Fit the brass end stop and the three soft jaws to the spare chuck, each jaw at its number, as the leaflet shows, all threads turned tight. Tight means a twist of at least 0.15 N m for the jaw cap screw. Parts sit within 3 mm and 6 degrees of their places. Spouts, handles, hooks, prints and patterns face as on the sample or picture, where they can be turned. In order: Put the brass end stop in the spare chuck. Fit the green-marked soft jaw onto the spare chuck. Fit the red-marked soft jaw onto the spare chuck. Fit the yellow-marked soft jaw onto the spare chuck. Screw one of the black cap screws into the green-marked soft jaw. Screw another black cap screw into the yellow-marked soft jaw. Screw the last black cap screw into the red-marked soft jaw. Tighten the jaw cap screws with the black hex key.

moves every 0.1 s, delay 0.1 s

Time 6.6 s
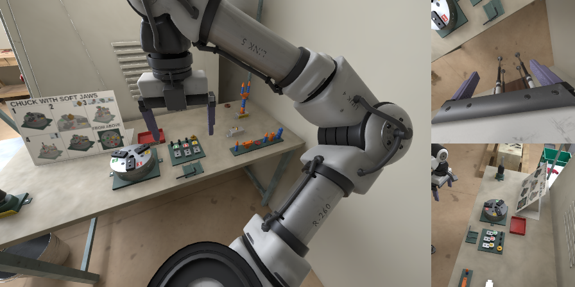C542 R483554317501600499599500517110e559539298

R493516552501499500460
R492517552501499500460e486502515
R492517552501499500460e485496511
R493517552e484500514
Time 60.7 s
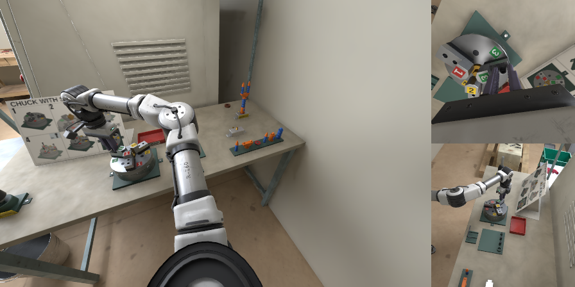C542 R391610360500600500400500495020e476557331

R500500500500441500500
R500500500500441500500
R500501500501441500500
R500501500501441500500
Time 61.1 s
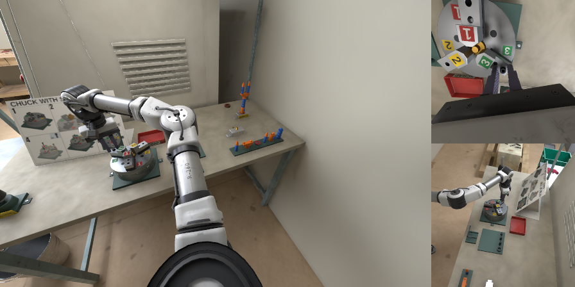C542 R391610360500600500441500419020e476560332

R500500500500440499500
R500500500500440499500
R500500500500441500500
R501500500500441500500
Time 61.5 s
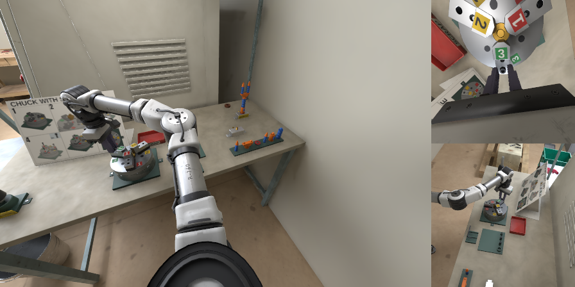C542 R391610360500600500515500401020e476561332

R500500500501441500500
R500500500501441500500
R500500500500441500500
R500500500500441499500
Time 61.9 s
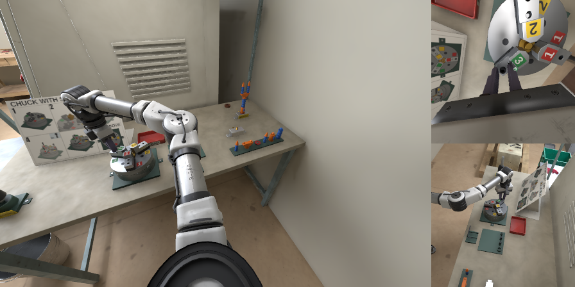C542 R391610360500600500586500449020e476563333

R500500500500441499500
R500500500500440500500
R500500500501442500480
R500500500501453500500
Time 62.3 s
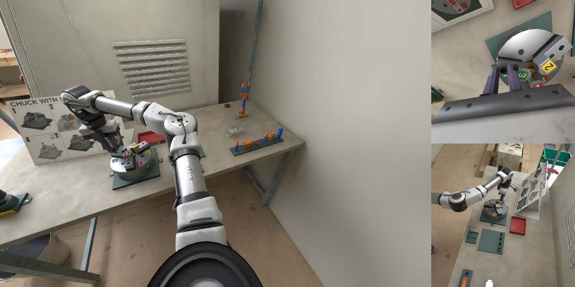C542 R391610360500600500589500545020e476565333

R500500500500469500500
R500500501500494500500
R500500500500519500500
R500500500500540500500
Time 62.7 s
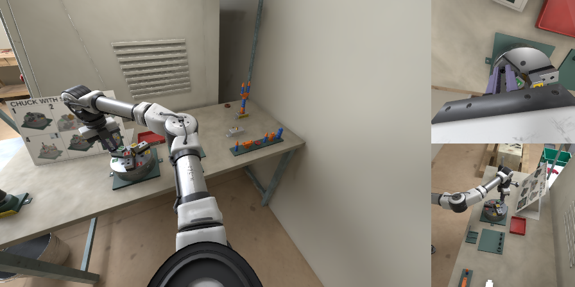C542 R391610360500600500569500572012e476565333

R500500500499554500500
R500500500499559500500e499501500
R500500500500559500500
R500500500500559500500
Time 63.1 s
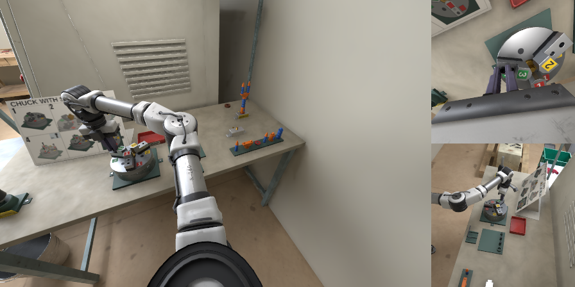C542 R391610360500600500600500508012e476564333

R500500500500559500500
R500500500500559501500
R501500500500559501500
R501500500499559500500
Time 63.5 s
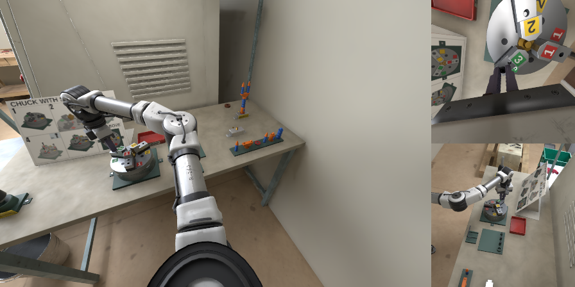C542 R390610360500600500570500428012e476563333

R501500500499560500500
R501500500500560500500
R501500500500559500500
R501500500499559500500
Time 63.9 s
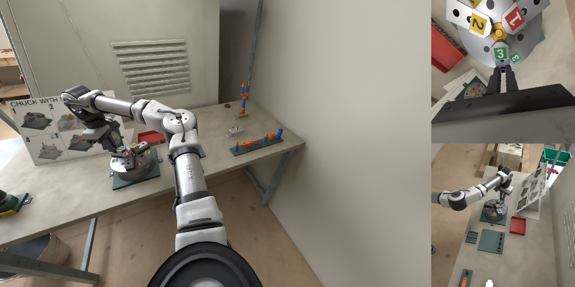C542 R390611360500600500488500401012e476561332

R501500500499559500500
R501500499500559500500
R501500499500560500500
R501500499499560500500
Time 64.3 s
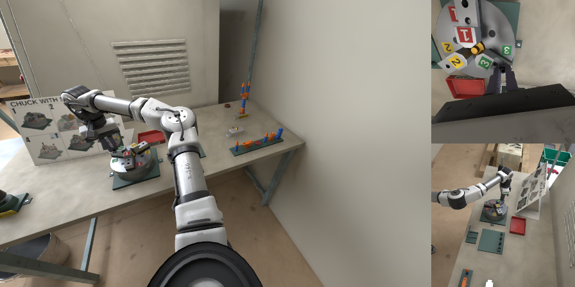C542 R391611360500600501410500457012e476558332

R500500499499559500500
R500500499499559500500
R500500499499559500500
R500500499499559501500
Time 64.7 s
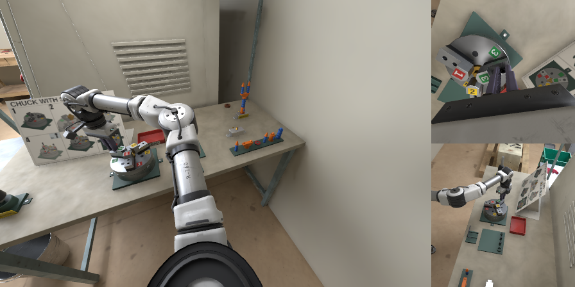C542 R391611360500600500410500543012e476556331

R500500499500557501510
R500500499500547500508
R500500500500532500500
R500500500499506500500
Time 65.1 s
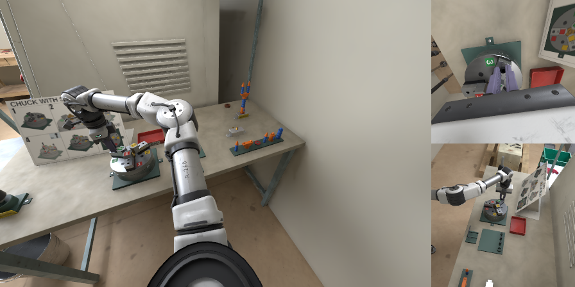C542 R391611360500600500459500591012e476553330

R500500500500480500500
R500500500500460500500
R500500500500447500500
R500500500501442500500
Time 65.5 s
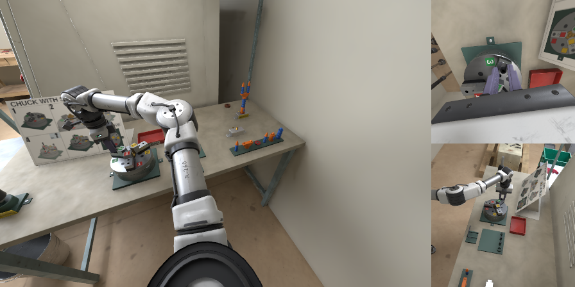C542 R391611360500600500441500581020e476554330

R500500500501441500500
R500500500501441499500
R500500500500440499500
R500500500500440499500
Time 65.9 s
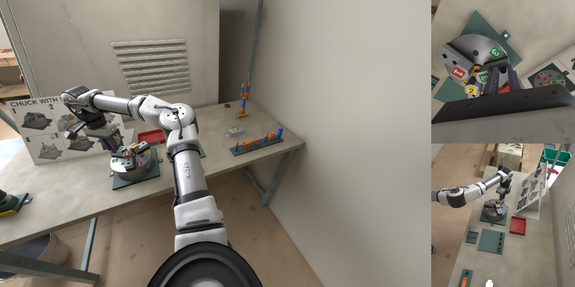C542 R391611360500600500400500507020e476557331

R500500501500441500500
R500500500500441500500
R501501500501441500500
R500500500501441500500
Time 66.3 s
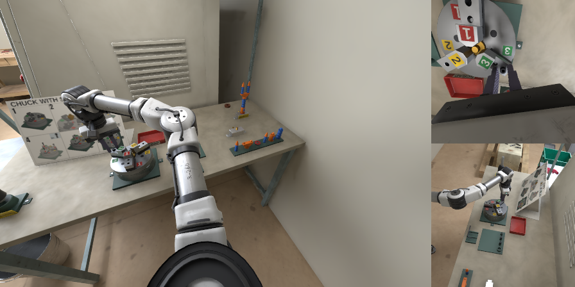C542 R391611360500600500441500419020e476560332

R500500500500441500500
R500500500500441500500
R500500500500440500500
R500500500501440499500
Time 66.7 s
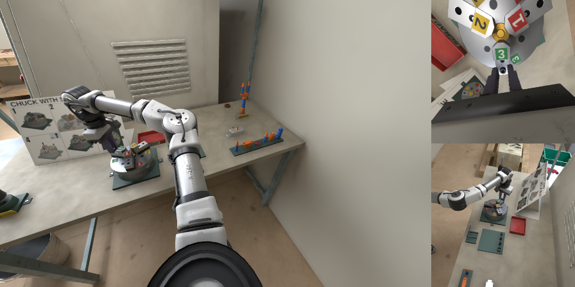C542 R391611360500600500514500401020e476562332

R500500500501441499500
R500500500500441500500
R500500500500441500500
R500500500500441500500
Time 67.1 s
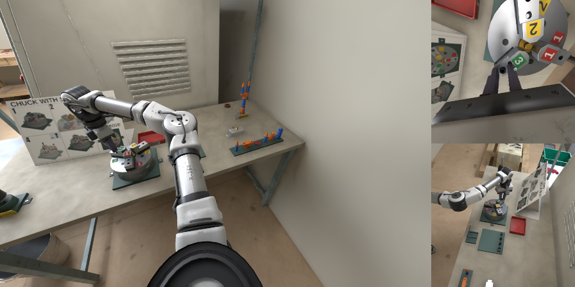C542 R391611360500600500591500459020e476564333

R500500500500441499500
R500500500501441499500
R500500500501443500480
R500500500500453500500
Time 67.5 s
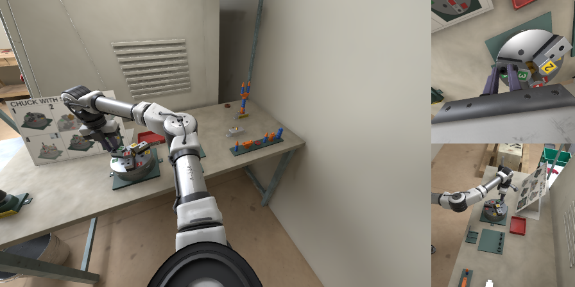C542 R391611360500600500594500535020e476565333

R500500500500466500500
R500500500500481500500
hold
hold
